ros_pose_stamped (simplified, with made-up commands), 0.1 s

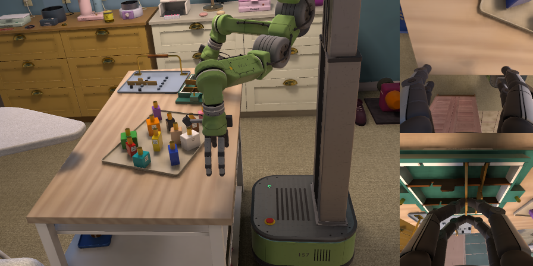R 432 -132 75, 46 -2 -89, 9 100 2, 0, tips 19 -6 146, 18 7 146, -18 4 145, -18 -5 145. L 288 536 95, 0 0 -100, 0 -100 0, 126, tips 18 74 147, 18 -74 147, -18 -74 147, -18 74 147. Base. Camera 136 1559 768, 17 -85 -49, -99 -14 -9
right_pose: {position: {x: 0.4321, y: -0.1319, z: 0.0750}, orientation: {x: 0.047, y: 0.971, z: -0.001, w: 0.235}}
right_gripper: {position: 0.0000}
right_thumb: {thumb_x: 0.0188, thumb_y: -0.0060, thumb_z: 0.1461}
right_index: {index_x: 0.0184, index_y: 0.0069, index_z: 0.1464}
right_middle: {middle_x: -0.0184, middle_y: 0.0042, middle_z: 0.1451}
right_ring: {ring_x: -0.0184, ring_y: -0.0052, ring_z: 0.1453}
left_pose: {position: {x: 0.2877, y: 0.5364, z: 0.0948}, orientation: {x: 1.000, y: 0.000, z: -0.001, w: 0.001}}
left_gripper: {position: 0.1261}
left_thumb: {thumb_x: 0.0184, thumb_y: 0.0740, thumb_z: 0.1466}
left_index: {index_x: 0.0184, index_y: -0.0741, index_z: 0.1465}
left_middle: {middle_x: -0.0184, middle_y: -0.0741, middle_z: 0.1465}
left_ring: {ring_x: -0.0184, ring_y: 0.0741, ring_z: 0.1465}
base: {forward: 0.0000, left: 0.0000, turn_left: 0.000}

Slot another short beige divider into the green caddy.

right_pose: {position: {x: 0.4332, y: -0.1313, z: 0.0710}, orientation: {x: 0.042, y: 0.974, z: 0.000, w: 0.225}}
right_thumb: {thumb_x: 0.0187, thumb_y: 0.0191, thumb_z: 0.1298}
right_index: {index_x: 0.0184, index_y: -0.0303, index_z: 0.1208}
right_middle: {middle_x: -0.0184, middle_y: -0.0288, middle_z: 0.1222}
right_ring: {ring_x: -0.0184, ring_y: 0.0275, ring_z: 0.1226}
left_pose: {position: {x: 0.2879, y: 0.5364, z: 0.0947}, orientation: {x: 1.000, y: 0.000, z: -0.002, w: 0.001}}
